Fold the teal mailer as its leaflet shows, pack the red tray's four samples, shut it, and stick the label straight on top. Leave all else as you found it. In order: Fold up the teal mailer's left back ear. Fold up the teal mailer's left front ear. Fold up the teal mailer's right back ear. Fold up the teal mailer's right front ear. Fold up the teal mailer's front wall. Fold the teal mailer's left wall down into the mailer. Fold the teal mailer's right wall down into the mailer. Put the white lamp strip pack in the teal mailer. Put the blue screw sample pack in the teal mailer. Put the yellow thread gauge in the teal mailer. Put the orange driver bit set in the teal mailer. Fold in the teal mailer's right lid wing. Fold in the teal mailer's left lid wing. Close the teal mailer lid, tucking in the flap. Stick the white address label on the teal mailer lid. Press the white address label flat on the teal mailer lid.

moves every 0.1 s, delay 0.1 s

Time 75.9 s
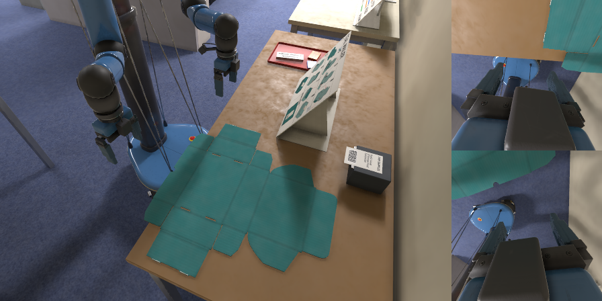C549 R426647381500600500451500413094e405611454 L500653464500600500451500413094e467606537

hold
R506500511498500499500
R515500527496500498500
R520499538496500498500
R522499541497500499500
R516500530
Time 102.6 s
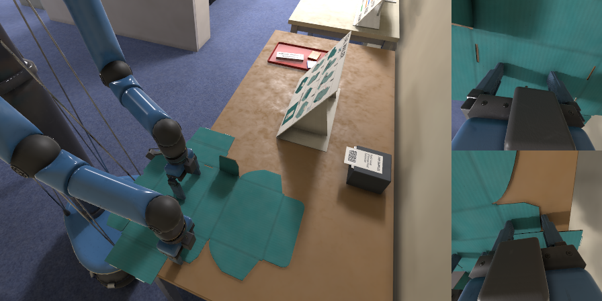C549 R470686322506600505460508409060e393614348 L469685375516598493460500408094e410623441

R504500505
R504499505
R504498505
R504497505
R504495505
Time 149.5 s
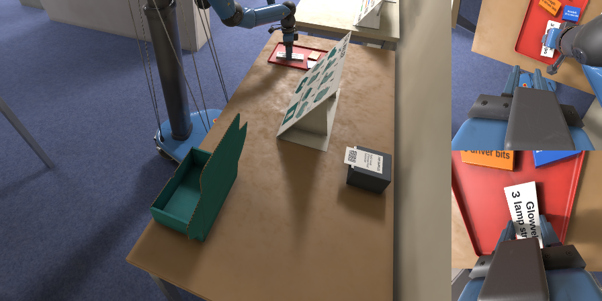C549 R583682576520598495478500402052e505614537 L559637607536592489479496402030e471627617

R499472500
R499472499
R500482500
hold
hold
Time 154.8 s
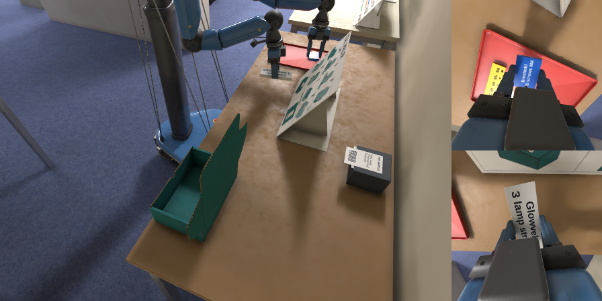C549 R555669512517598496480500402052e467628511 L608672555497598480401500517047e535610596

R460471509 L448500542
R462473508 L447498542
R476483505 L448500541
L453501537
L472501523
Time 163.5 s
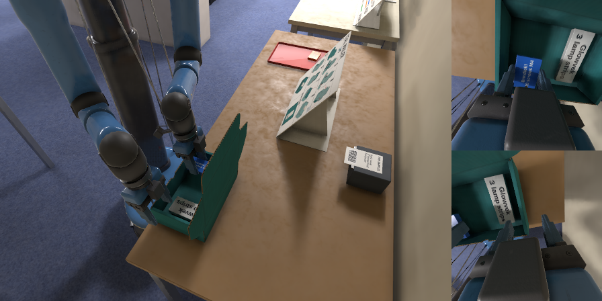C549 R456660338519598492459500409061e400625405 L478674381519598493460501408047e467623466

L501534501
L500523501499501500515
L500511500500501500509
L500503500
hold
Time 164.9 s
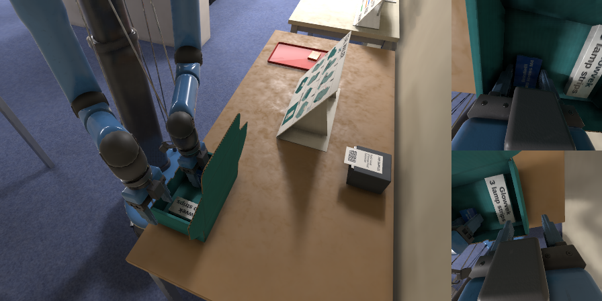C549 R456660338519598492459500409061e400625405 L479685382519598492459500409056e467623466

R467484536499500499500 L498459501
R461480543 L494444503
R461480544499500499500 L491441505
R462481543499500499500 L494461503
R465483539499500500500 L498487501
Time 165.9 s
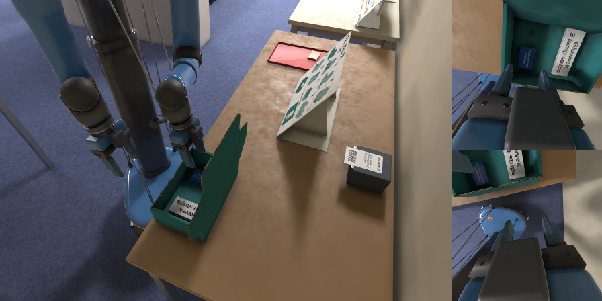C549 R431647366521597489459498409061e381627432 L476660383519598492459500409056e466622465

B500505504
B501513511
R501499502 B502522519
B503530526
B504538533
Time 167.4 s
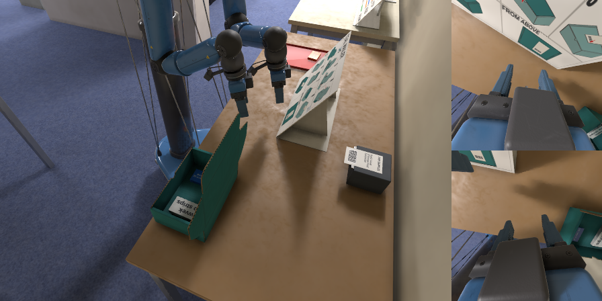C549 R519647431523597498498498400061e447627472 L554660464520598500498500400056e512622536

B504555547
B504549542
B503541536
B503534529
B503526522
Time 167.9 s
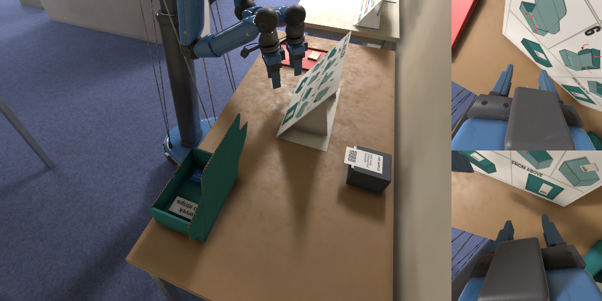C549 R547647469524597502516498401061e468627497 L575660508520598503516500401056e522622571

B502517515
R499500498 B500508508
hold
hold
hold
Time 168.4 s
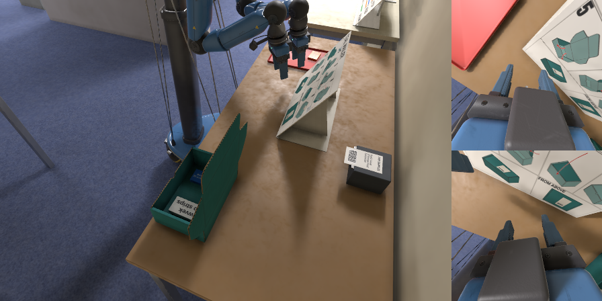C549 R553647480524597503521498402061e474627505 L580660521520598504521500402056e523622581

hold
hold
hold
hold
hold
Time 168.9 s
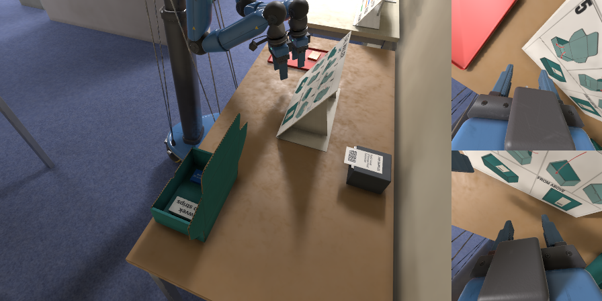C549 R553647480524597503521498402061e473627505 L580660521520598505521500402056e523622581

L512501511500515500500
L526503523500531500500
L531504528500536500500
L531505528500536500500
L530504527500536500500
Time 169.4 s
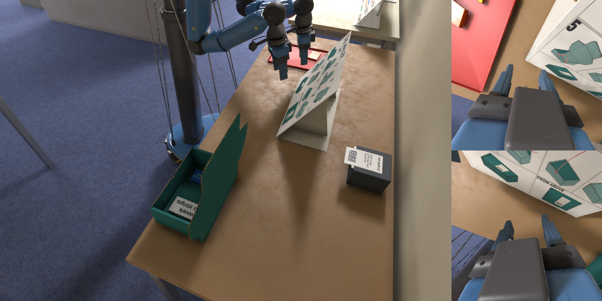C549 R553647480524597504520499402061e473627505 L589661528520598497484500401056e524624586

L530504526500536500500
L529504526500536499500
L530503526500536499500
L530504527500536500500
L530504527500536500500
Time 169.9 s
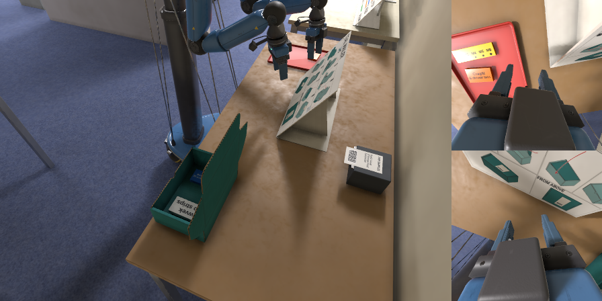C549 R553647480524597504520499402061e473627505 L607663544512598483420500440056e533622592

L530504527500536499500
L530503527500536499500
L529503526501536500500
L530503526501536500500
L530504527500535499500
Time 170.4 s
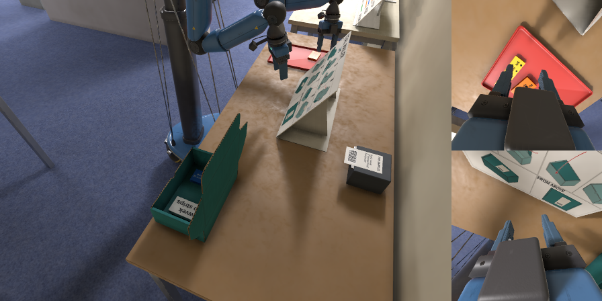C549 R553647480524597504520498402061e473627505 L622666558500598479400499497056e546617594

L528503526500533499500
L517501516500521499500
hold
hold
hold
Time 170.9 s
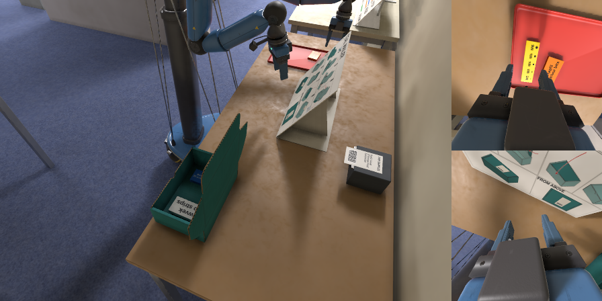C549 R553647480524597503520498402061e473627505 L634667568491598481409500542056e560609595

hold
hold
L501501500
hold
hold
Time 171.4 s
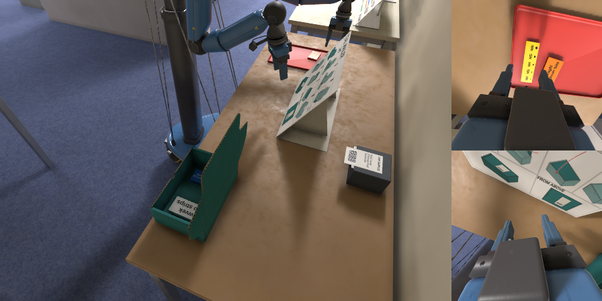C549 R553647480524597504520498402061e473627505 L633667568492598481409500541056e560609595

hold
L496514498500500500492
L493527497500499500500
L493530497
L495526498500499500500
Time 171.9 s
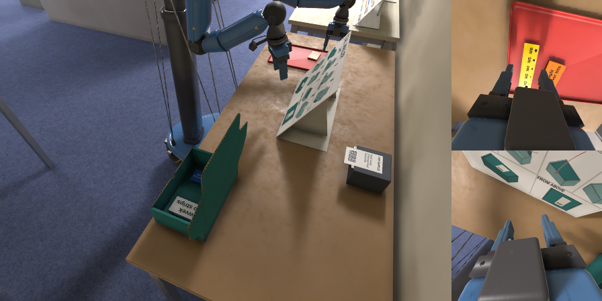C549 R553647480524597504520498402061e473627505 L631675567492598481409500541053e559609595

L497524499
L499519500
L500510500
hold
hold
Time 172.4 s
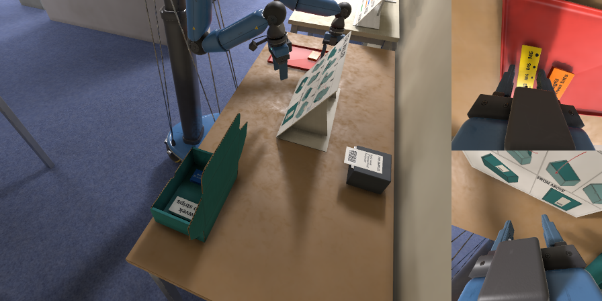C549 R553647480524597504520498402061e473627505 L631685566492598481408500540048e559609594

L500500501500500500460
L500500501500500500460
L500500500500500500460
L500500500500500500460
L499500500500500500490
L499500500500500500490
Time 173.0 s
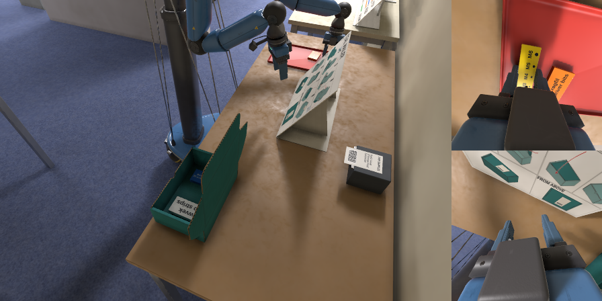C549 R553647480524597504520498402061e473627505 L631685566492598481408500540035e559609594

L500498500500500500490
L500488500
L500476500
L500471500
L499474500
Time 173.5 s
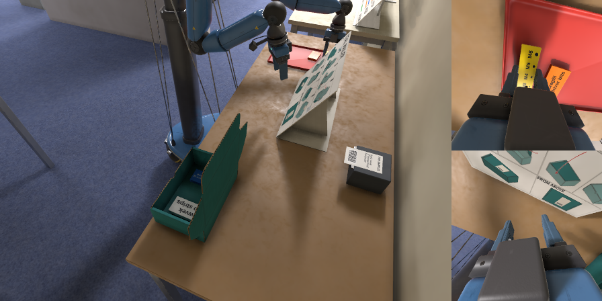C549 R553647480524597504520499402061e473627505 L631678566492598481408501540035e557610595

L499484500
hold
L501499500
hold
hold
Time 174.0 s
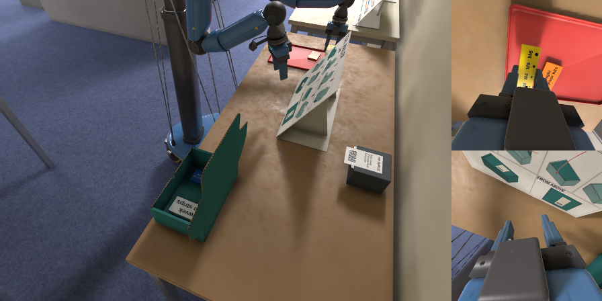C549 R553647480524597504520498402061e473627505 L630672566492598481408500540035e557610595

hold
hold
L499499500
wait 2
R516504523501494499507 L479500518
R531509547501489498500 L458500535
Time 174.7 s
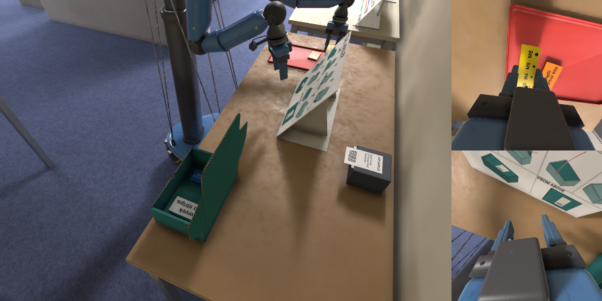C549 R556648484524597505524499403061e474627504 L627672569492598481408500540035e553613597

R536510556501487498500 L449501542
R535510556502487498500 L450500543
R537510556502487498500 L450500542
R537510555502487498500 L453500538
R537510554503487498500 L471501523
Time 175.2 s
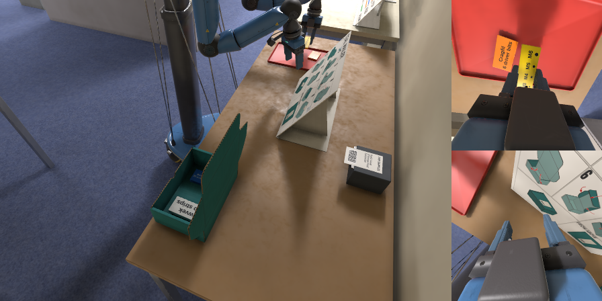C549 R574654511525596512545499410068e484628501 L603672590493598480408501540035e531624605

R537510554503486498500 L490501508
R537510555502486498500 L499500501
R537511556502487498500
R537510555503487498500
R537509555503487497500
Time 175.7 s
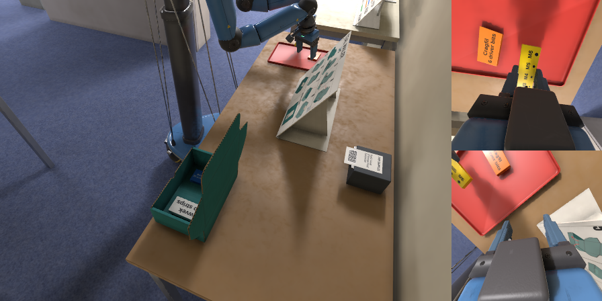C549 R594660541523595521565501424068e504625507 L598672594492598481408500540035e524626606

R537509555502487497500
R536510555502487498500
R536510554502487498500
R534509550502488498500
R522504532502492498500
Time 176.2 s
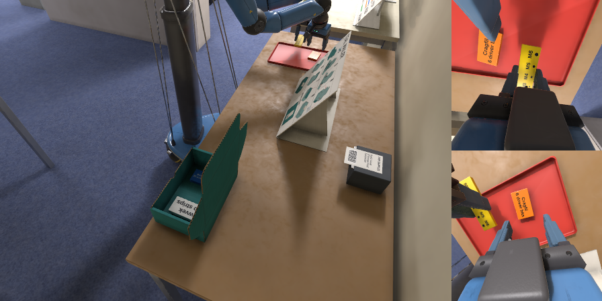C549 R616667573520593531583501444068e532610523 L598672594492598481408500540035e524626606

R508500511
hold
R499499499
hold
hold
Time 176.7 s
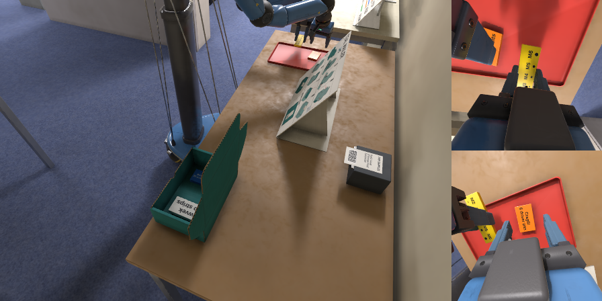C549 R618667576520593532585500447068e534608524 L598672594492598481408500540035e524626606

hold
R501500501
L500500500
hold
hold
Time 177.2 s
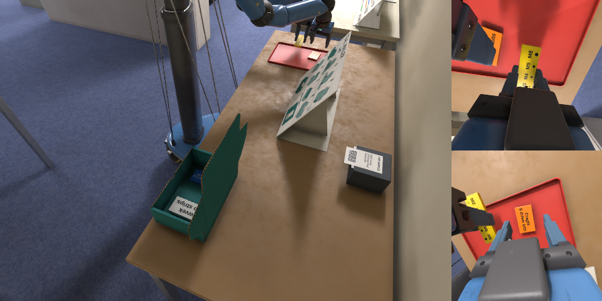C549 R618667577520593532585500447068e534608524 L598672594492598481408500540035e524626606

hold
R484500515500495500500 L479500518
R468500530500490500500 L458500536501499499500
R461500537500488500500 L449499542501499498500
R461499537500488500500 L448499542501500498500
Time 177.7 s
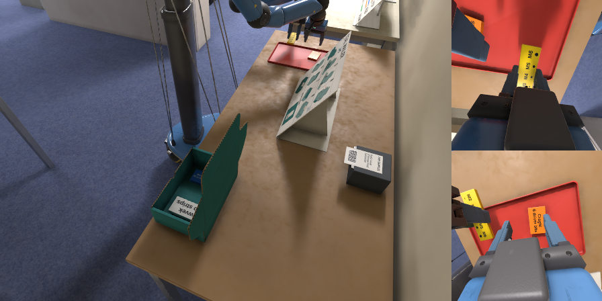C549 R610667585517593534589500455068e530610526 L587672604493598481408501539035e515627607

R462499536500488500500 L450500541
R466500533500489500500 L455500538501500499500
R480501519 L473500523
R494500506500498500500 L491500507
hold
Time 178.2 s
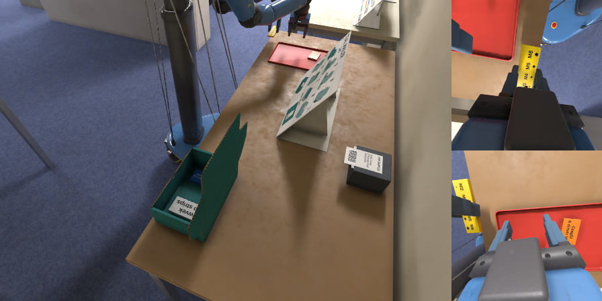C549 R594667600511593536596500471068e523613531 L565672621496598482408503539035e495627602

hold
hold
hold
R499499500 L499499501
R499498500
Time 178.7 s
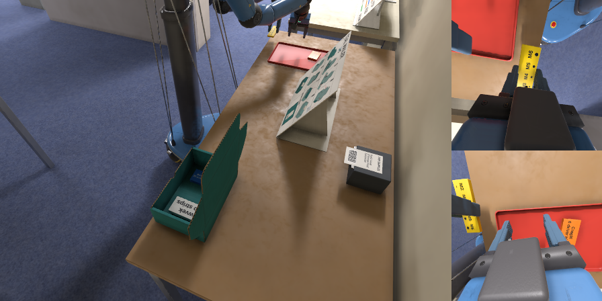C549 R594667600511593536596500471068e523613531 L565672621495598482408503539035e495627602

hold
hold
hold
R514500484500505500500
R529500469500510500500
R534500464500511500500
